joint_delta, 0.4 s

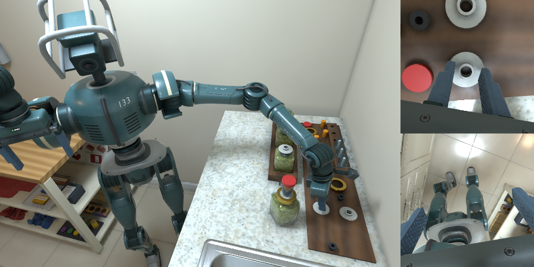R joints 144 40 -103 110 -44 98 -112, 321 -147 396, 0 0 -100, 0 -100 0, 110. L joints 79 70 -94 61 -94 63 35, 492 616 42, 18 16 -97, 67 -75 0, 31. Torso joints 485. Base. Camera 855 146 761, -77 16 -61, 29 95 -11

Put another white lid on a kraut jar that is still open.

L479491498487506476498500 B500500500
